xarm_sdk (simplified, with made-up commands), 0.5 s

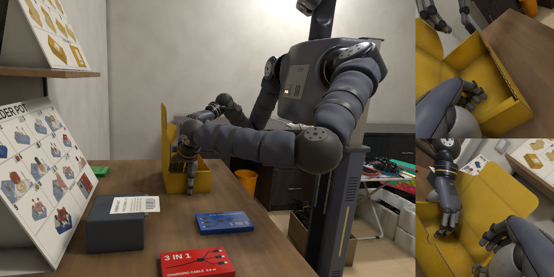R 450 -100 903, 34 20 -92, 79 46 40, 30, tips 15 24 124, 21 69 126, 4 69 125, -12 70 121, -27 72 109. L 491 63 796, 1 -2 -100, -6 100 -2, 68, tips 15 -6 125, 21 -88 125, 4 -89 125, -12 -81 121, -27 -83 110. Base. Camera 621 859 1133, -23 -95 -22, -97 22 5
right.set_servo_cartesian([449.7, -100.5, 902.7, 156.5, -0.1, 120.3])
right.set_gripper_position(266)
right.move_thumb(15.1, 24.2, 124.1)
right.move_index(21.0, 69.3, 125.6)
right.move_middle(4.0, 69.2, 125.4)
right.move_ring(-11.9, 69.7, 121.1)
right.move_little(-27.3, 71.6, 108.9)
left.set_servo_cartesian([490.9, 63.4, 796.4, -179.0, 0.5, -176.5])
left.set_gripper_position(599)
left.move_thumb(15.0, -5.7, 124.6)
left.move_index(20.9, -87.8, 125.3)
left.move_middle(4.1, -88.9, 124.8)
left.move_ring(-12.5, -81.1, 121.4)
left.move_little(-27.4, -83.3, 109.5)
base.move(0.0, 0.0, 0.0)

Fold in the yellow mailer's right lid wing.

right.set_servo_cartesian([454.2, -81.2, 898.1, 169.4, 0.2, 135.7])
right.set_gripper_position(796)
right.move_thumb(15.1, -5.8, 124.2)
right.move_index(21.1, 99.2, 125.0)
right.move_middle(4.0, 98.5, 125.1)
right.move_ring(-12.2, 99.5, 121.4)
right.move_little(-27.5, 98.4, 105.1)
left.set_servo_cartesian([486.4, 74.5, 831.7, -180.7, 0.1, -176.6])
left.set_gripper_position(615)
left.move_thumb(15.0, -4.7, 124.6)
left.move_index(21.0, -89.2, 125.5)
left.move_middle(3.7, -89.5, 125.3)
left.move_ring(-12.5, -90.0, 121.3)
left.move_little(-26.4, -88.3, 109.5)
base.move(0.1, 0.0, 0.0)
